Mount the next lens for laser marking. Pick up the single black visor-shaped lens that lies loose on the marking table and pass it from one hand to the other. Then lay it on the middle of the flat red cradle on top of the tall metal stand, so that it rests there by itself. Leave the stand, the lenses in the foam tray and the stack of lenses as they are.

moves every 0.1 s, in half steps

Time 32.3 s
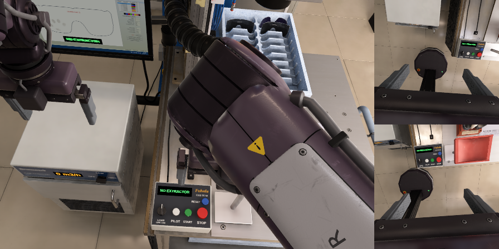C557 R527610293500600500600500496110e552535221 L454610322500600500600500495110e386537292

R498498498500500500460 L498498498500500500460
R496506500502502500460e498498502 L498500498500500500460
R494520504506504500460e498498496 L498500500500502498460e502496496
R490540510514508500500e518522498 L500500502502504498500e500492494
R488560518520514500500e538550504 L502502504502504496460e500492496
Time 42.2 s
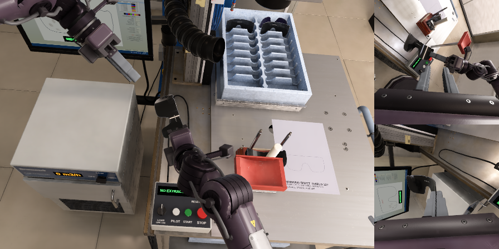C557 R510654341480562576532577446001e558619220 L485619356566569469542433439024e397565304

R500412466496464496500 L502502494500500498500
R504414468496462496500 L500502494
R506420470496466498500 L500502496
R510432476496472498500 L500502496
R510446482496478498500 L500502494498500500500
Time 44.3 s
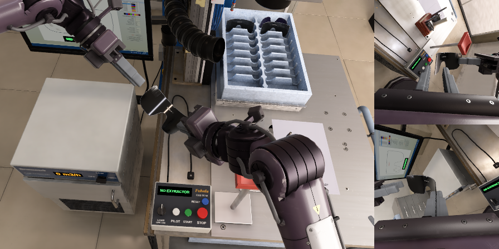C557 R512628332454566560554574460001e565605223 L488622355567568469541432439024e398567304

L518524488502500500500
L518522488
L514516488
L508510490
L502506492
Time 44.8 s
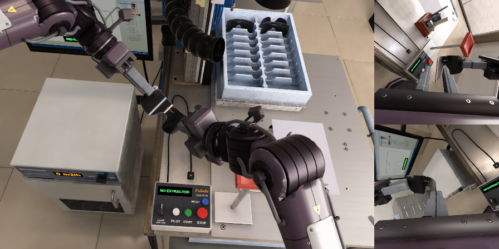C557 R512629332454566560554574460001e565605223 L493627353566568469541433438024e401570304

hold
hold
hold
L498498496500500498476
hold
hold
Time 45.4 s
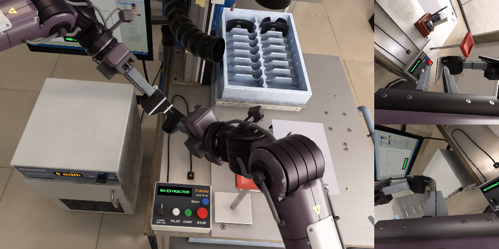C557 R512628332454566560554574460001e565605223 L493627353567568469540432438023e401571304

hold
hold
hold
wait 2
R498498498500500500525
hold
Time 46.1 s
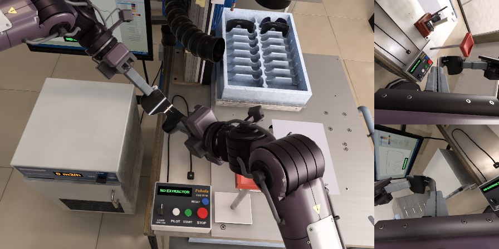C557 R512629332454566560554574460001e565605223 L493627353567568469540432438001e401571304

hold
hold
hold
hold
hold
hold
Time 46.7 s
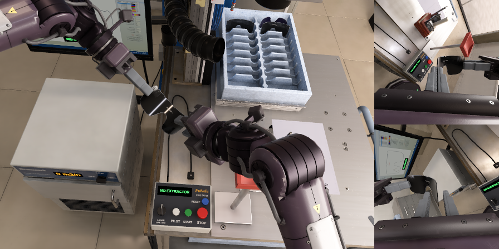C557 R512628332454566560554574460025e565605223 L493627353567568469540432438001e401571304

R500494492
R504486486
R514474478
R528460468502500502500e494514484
R540446472506500504500e496506478 L508498486498494500500
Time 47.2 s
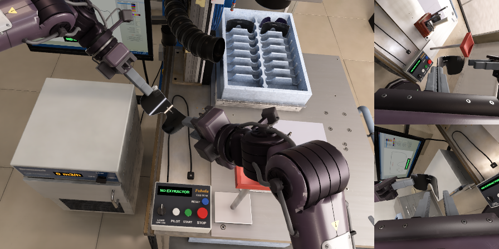C557 R517622327454565561553575461025e563608220 L493627353567568470541432439001e401571304

R550436486510502508500e498498482 L532494472494486498500
R552434500514502510500e502488486 L552492458490476494500
R546440512512502510500e508478496 L560494450488470494500
R538444518510502508500e510476508 L562494446488468494500e478530508
R532446518508502506500e510476512 L560494442488468494500
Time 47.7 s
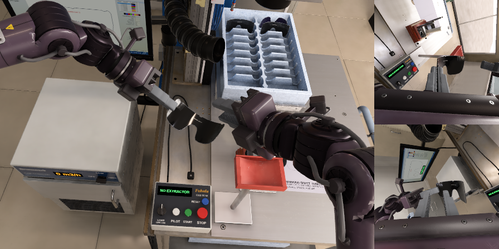C557 R531605330450554568546583468025e564606218 L509626341576562481551425458001e394576306

R528448516506502506500 L558494438490468494500
R524452514506502506500 L558498436490468496500
R520456512 L558502436490468496500
R516462510502500502500 L558508434490468496500
R510470508502500502500 L558510434492468498500e540554486
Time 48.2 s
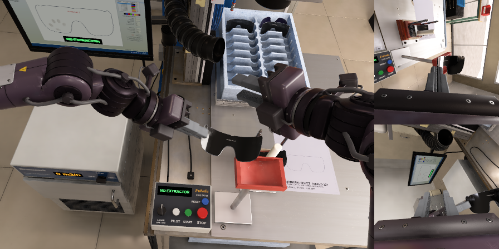C557 R537594334448549570542586471025e566599222 L526628324581559500558420483001e395587306

R506482504 L558514436492468498500e556574476
L554518446494474498500e556570470
L546520458496482500500e556552468
L534518474498488500500e546532474
R496498498 L522514486e530512484
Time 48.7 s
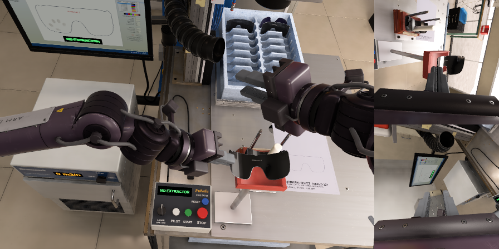C557 R538592334448549570542586471025e567597222 L540633313580559512559420497001e408602299

L512508496
L502500498500500500500
hold
hold
hold
hold
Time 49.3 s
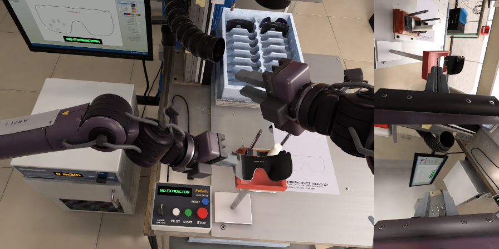C557 R538592334448549570542586471025e567597222 L541633313580559512559420498001e410602298

hold
L498498500
hold
hold
hold
Le504492500
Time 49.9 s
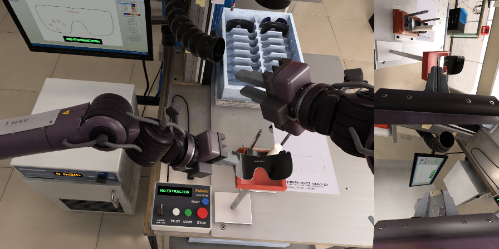C557 R538592334448549570542586471025e567597222 L541633313580559512559420498001e410602298

Le502476506
Le502470508
L498500498e506474504
L502502498500500504500
L506508498500500506500
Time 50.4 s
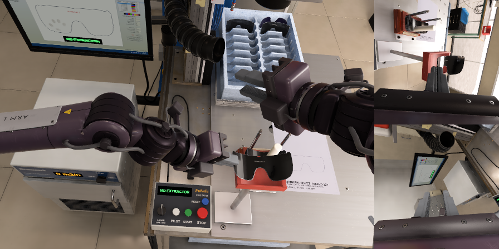C557 R538592335448549570542586471025e567597222 L542634313579560512561421498001e411596299

L508516498500500506500
L506520498500500504500
L502518498
L500512498
L496508498
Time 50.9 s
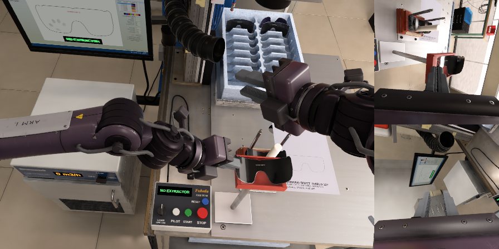C557 R538592335448549570542586471025e567597222 L544639313577562512563422498001e414597298

hold
hold
hold
L498498498500500500539
hold
hold
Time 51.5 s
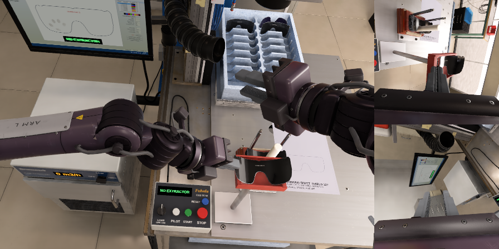C557 R538592334448549570542586471025e567597222 L544640313577562512563422498001e414597297

hold
hold
hold
hold
hold
L494496496
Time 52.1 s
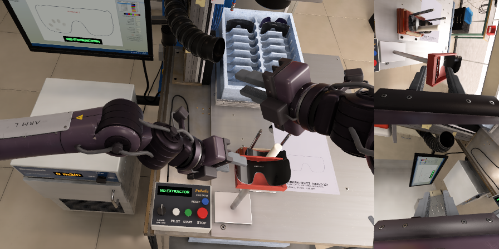C557 R538592334448549570542586471025e567597222 L544640313577562512563422498039e414597297

L486490494
L474480494e484510506
L458468492500500498500e470526508
L444460490498500498500e460544504
L436452490496502496500e456542504
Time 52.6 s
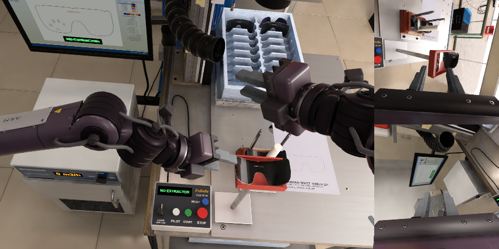C557 R538592334448549570542586471025e567597222 L535633312578562512562422498039e406603299

L436454490496502494500e454528506
L446462490496500494500e462518506
L460472490496500496500e476518500
L474480492e490518496
L486488494498502500500e498510496
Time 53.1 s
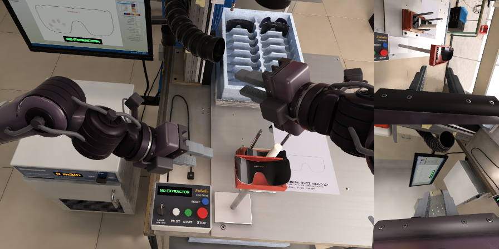C557 R538592334448549570542586471025e567597222 L523624310580559510559419501039e396610300

L492496498e502504498
hold
hold
hold
hold
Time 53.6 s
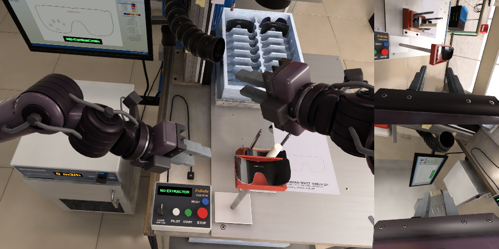C557 R538592335448549570542586471025e567597222 L522624310580559509559419501039e396611300

hold
hold
hold
hold
hold
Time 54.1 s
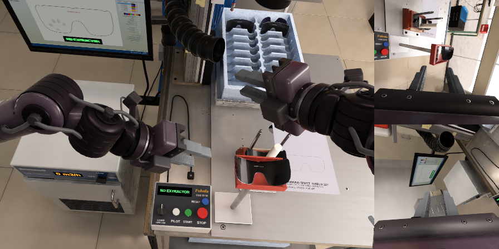C557 R538592334448549570542586471025e567597222 L522624310580559509559419501039e396611300

done
